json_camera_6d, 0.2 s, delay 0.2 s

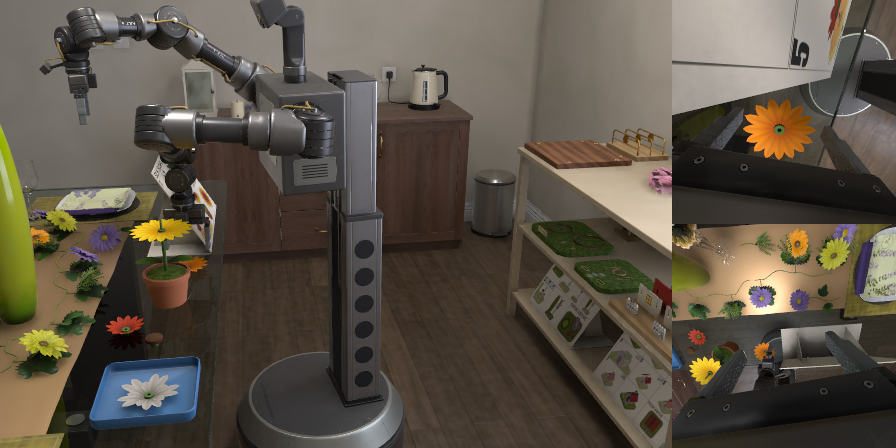R -705 -303 1872, 1 93 37, -28 -35 89, 110. L -435 62 1957, 1 93 37, 100 -2 2, 108. Base. Camera 833, -1 -93 -37
{"right": {"position": [-0.705, -0.303, 1.872], "rotation": [-0.960, 0.115, -0.256, -0.280, -0.350, 0.894], "gripper": 0.110}, "left": {"position": [-0.435, 0.062, 1.957], "rotation": [-0.022, -0.366, 0.931, 1.000, -0.016, 0.018], "gripper": 0.108}, "base": [0.000, 0.000, 0.000]}

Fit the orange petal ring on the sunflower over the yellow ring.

{"right": {"position": [-0.705, -0.303, 1.872], "rotation": [-0.960, 0.114, -0.256, -0.280, -0.350, 0.894], "gripper": 0.110}, "left": {"position": [-0.435, 0.092, 1.969], "rotation": [-0.022, -0.365, 0.931, 1.000, -0.016, 0.018], "gripper": 0.108}, "base": [0.000, 0.000, 0.000]}
